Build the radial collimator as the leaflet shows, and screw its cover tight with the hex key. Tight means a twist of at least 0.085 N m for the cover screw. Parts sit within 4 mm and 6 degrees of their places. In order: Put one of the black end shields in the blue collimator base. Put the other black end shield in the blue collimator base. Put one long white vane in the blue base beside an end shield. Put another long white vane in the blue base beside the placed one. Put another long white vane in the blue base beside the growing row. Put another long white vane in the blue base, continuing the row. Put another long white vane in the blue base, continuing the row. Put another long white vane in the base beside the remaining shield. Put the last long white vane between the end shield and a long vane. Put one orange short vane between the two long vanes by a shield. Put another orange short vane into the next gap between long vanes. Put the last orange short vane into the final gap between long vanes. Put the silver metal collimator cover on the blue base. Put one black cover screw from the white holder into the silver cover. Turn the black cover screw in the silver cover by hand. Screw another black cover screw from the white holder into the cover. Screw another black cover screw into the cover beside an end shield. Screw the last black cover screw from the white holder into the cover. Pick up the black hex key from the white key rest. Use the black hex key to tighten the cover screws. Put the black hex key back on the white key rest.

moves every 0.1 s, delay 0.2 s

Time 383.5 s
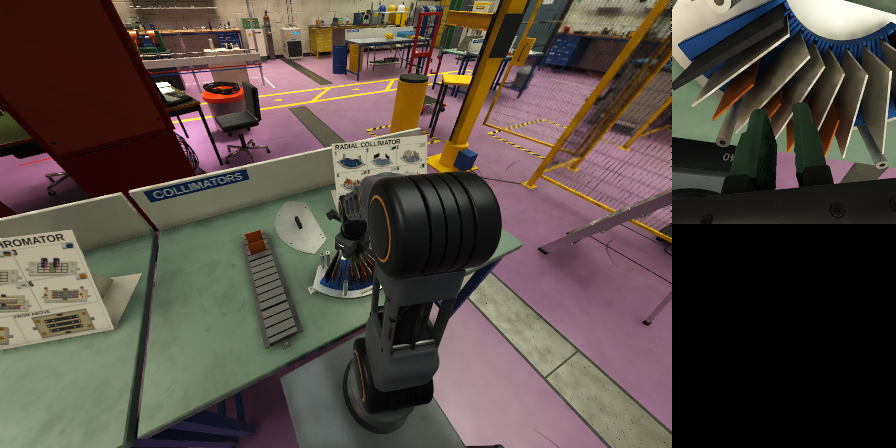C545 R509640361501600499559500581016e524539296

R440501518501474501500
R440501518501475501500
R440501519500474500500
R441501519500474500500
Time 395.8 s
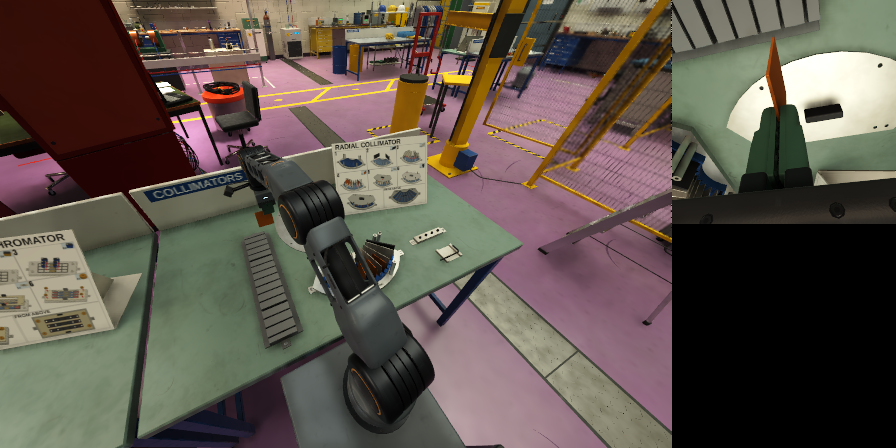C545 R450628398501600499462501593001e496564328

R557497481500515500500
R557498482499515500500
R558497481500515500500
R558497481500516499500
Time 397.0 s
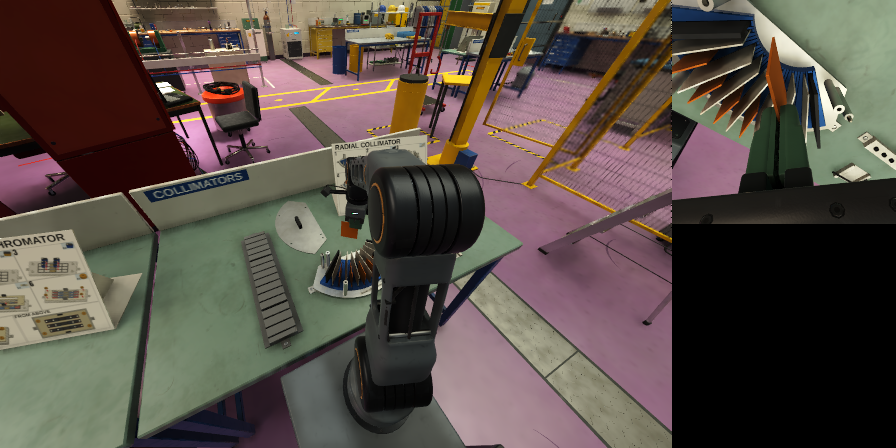C545 R524624375500600500530500596001e527539297

R553501483499514499500
R537513489500510499500
R520527494500505499500
R509535498
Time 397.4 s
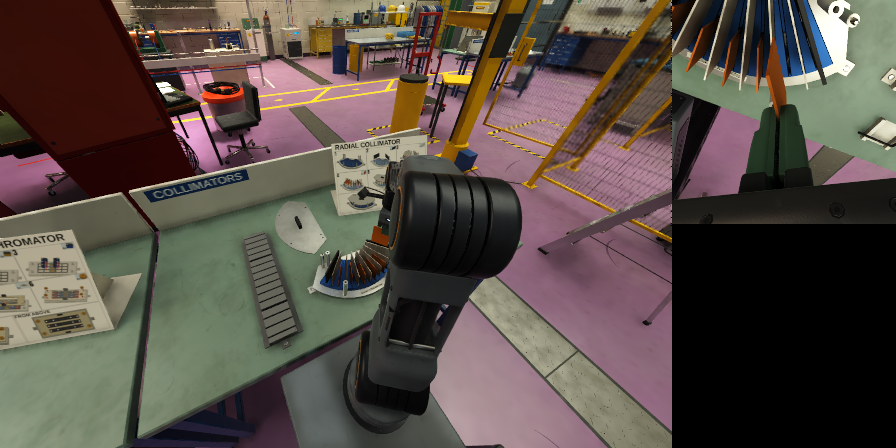C545 R545626368499600500548500588001e531538294

R503536500
R500532500
R499526500
R500515500
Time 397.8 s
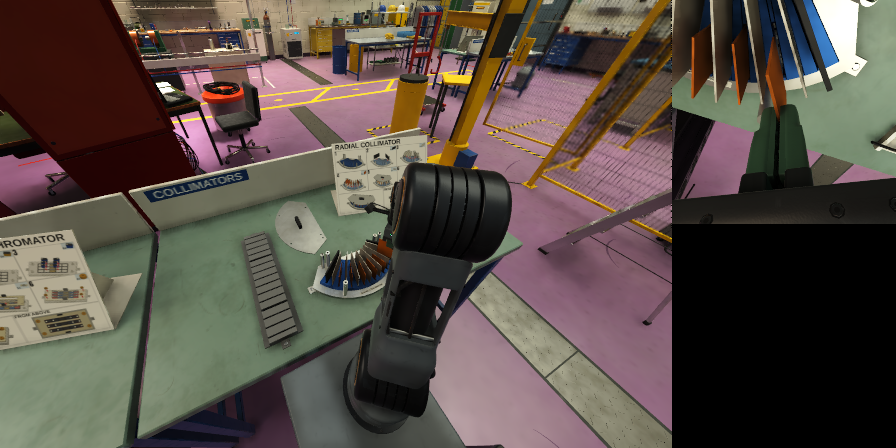C545 R548640367500600500549500587001e533540301

hold
hold
hold
hold
R499502501500501500500
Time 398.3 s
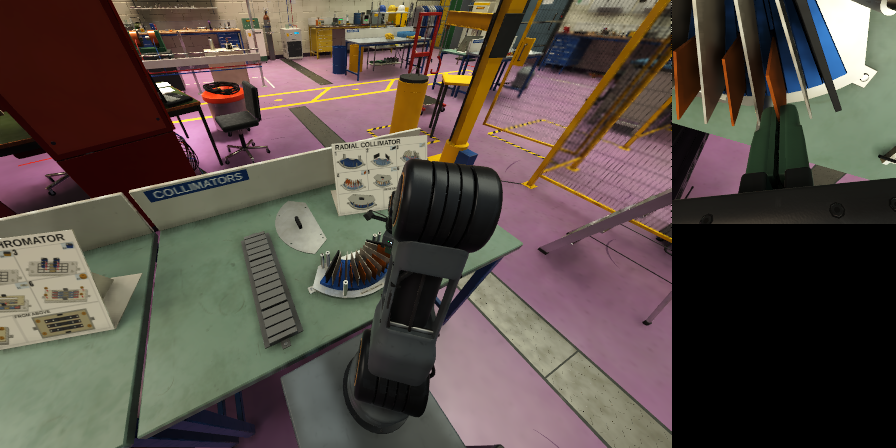C545 R548644367500600500549500587001e533541303

R499504501
R499505501
R500505500
R500505500
R500505500
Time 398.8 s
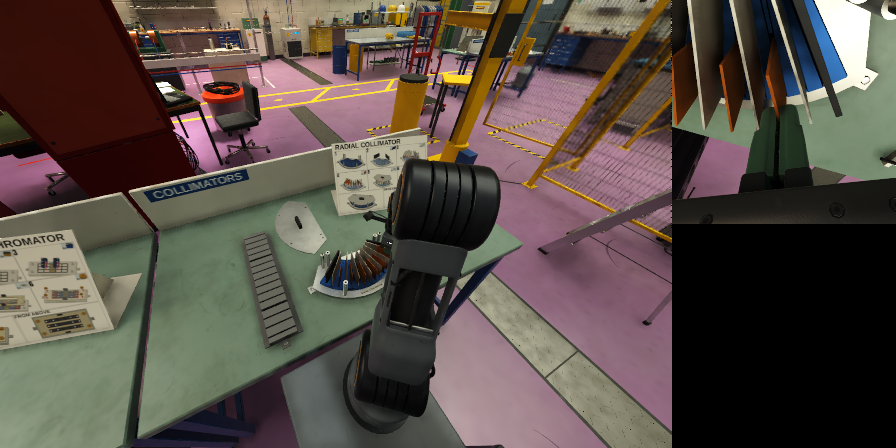C545 R547646368500600500550500587001e534541305

R500506500
R500506500
R500505500
R500504500
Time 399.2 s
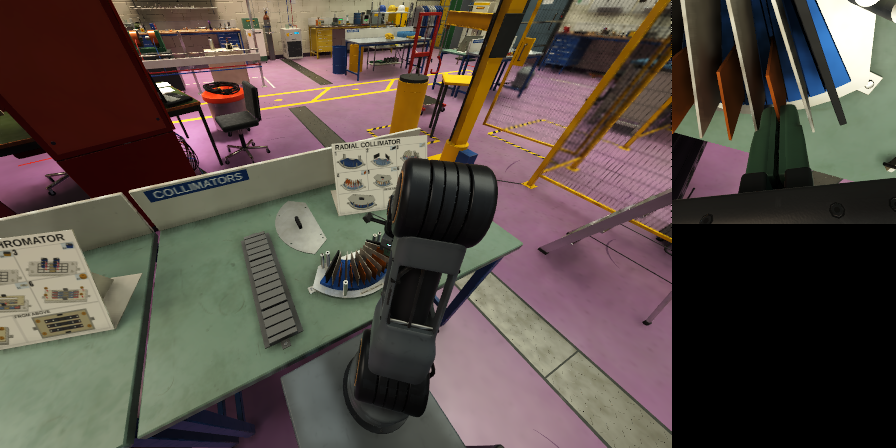C545 R547648367500600500550500587001e534542306

hold
hold
R500501500500500501510
R500501500500500501507
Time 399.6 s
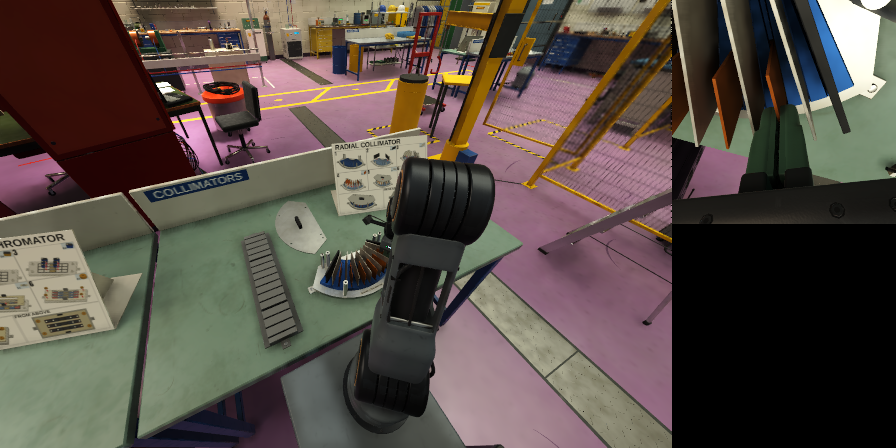C545 R547650367500600500550500587001e534542307

hold
hold
R500498500
R500489500
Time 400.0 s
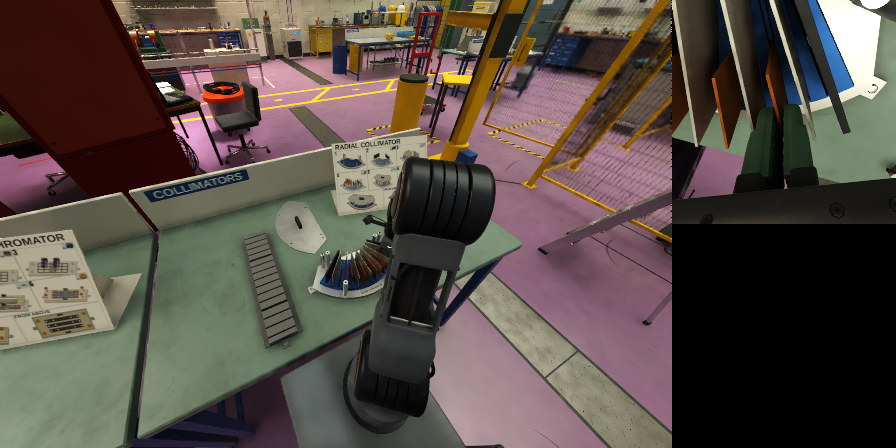C545 R547650367499600500550500587011e534542307

R499479501500500500525
R492475506500501499500
R482478512500504500500
R468486521500507500500
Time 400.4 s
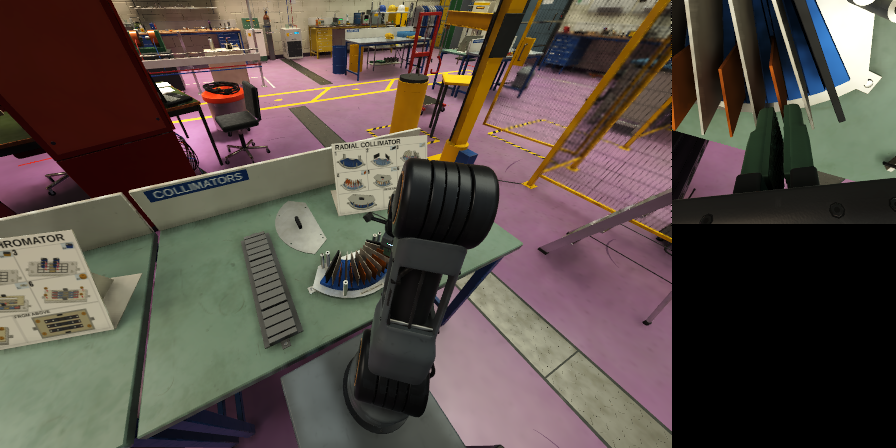C545 R547644368500600500550500587005e533541303

R456493529500509500500
R448497534500511500500
R446497535500512501500
R446497535500512501500
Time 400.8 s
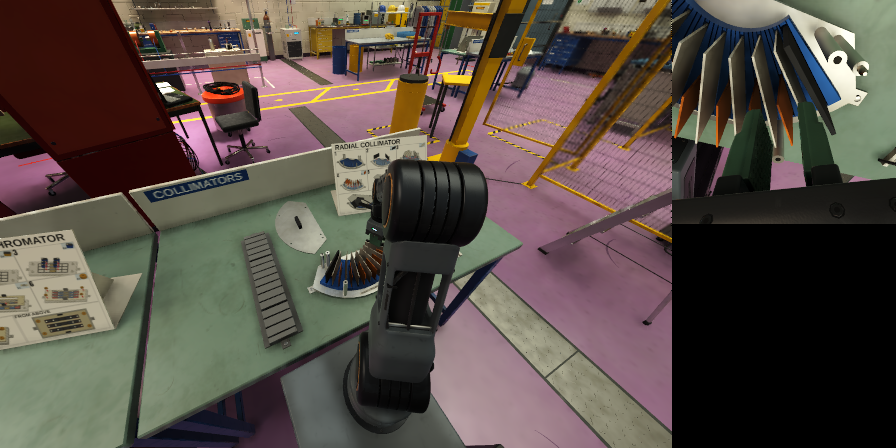C545 R531638378500600500559500581030e528542309

R446499535500511500500
R446502536501511500500
R446505536501512501500
R448509534500512501500
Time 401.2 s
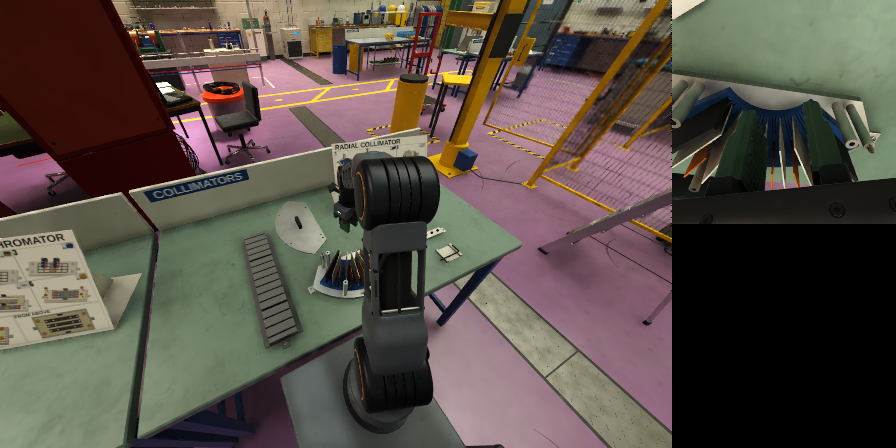C545 R508637393501600499572500569030e519549321

R450512533500511501500
R453515531501510501500
R455517530501509501500
R457520529501509500500
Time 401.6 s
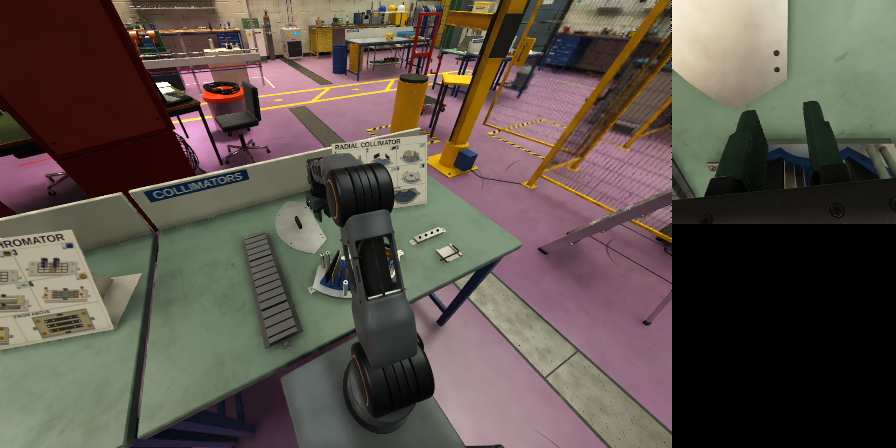C545 R485641407500600499583500556030e509562334

R460522526501508500500
R469519520501506501500
R480514515500505501500
R490508508
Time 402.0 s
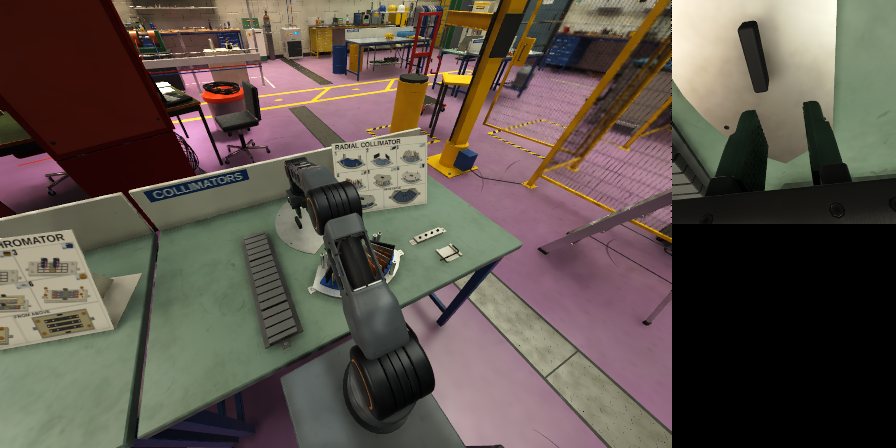C545 R467649418501600500589500545030e500581343

R497503503
hold
hold
hold
